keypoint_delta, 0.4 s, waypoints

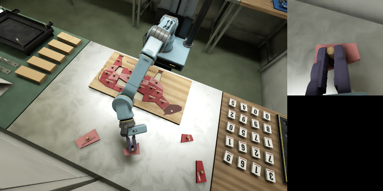R 11 612 82, 22 40 -89, -97 0 -24, 10. Base. Camera 697, 9 87 48, 99 -10 0

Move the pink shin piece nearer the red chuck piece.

R484525535544499523567499518 B500499500
